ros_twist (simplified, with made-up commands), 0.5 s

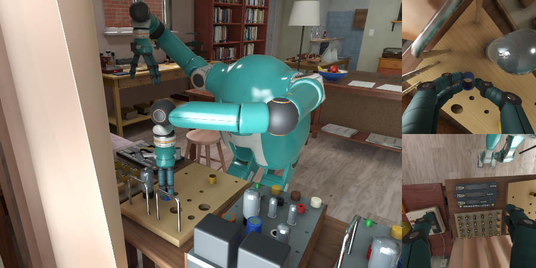R 363 -299 320, 0 0 -100, 0 100 0, 126, tips 0 -75 146, 12 74 147, -12 74 147. L 579 55 63, 3 3 -100, -67 -74 -5, 18, tips 0 17 145, 12 -18 146, -12 -17 146. Base. Camera 1058 604 520, -70 -61 -36, -66 75 1

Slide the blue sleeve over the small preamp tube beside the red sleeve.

right_twist: {linear: {x: 0.000, y: 0.000, z: 0.000}, angular: {x: 0.00, y: 0.00, z: 0.00}}
right_gripper: {position: 0.126}
right_thumb: {thumb_x: 0.000, thumb_y: 0.000, thumb_z: 0.000}
right_index: {index_x: 0.000, index_y: 0.000, index_z: 0.000}
right_middle: {middle_x: 0.000, middle_y: 0.000, middle_z: 0.000}
left_twist: {linear: {x: -0.071, y: 0.181, z: 0.096}, angular: {x: 0.00, y: -0.01, z: -0.05}}
left_gripper: {position: 0.003}
left_thumb: {thumb_x: 0.000, thumb_y: -0.007, thumb_z: -0.004}
left_index: {index_x: 0.000, index_y: 0.005, index_z: -0.001}
left_middle: {middle_x: 0.000, middle_y: 0.005, middle_z: -0.001}
cmd_vel: {linear: {x: 0.000, y: 0.000}, angular: {z: 0.000}}
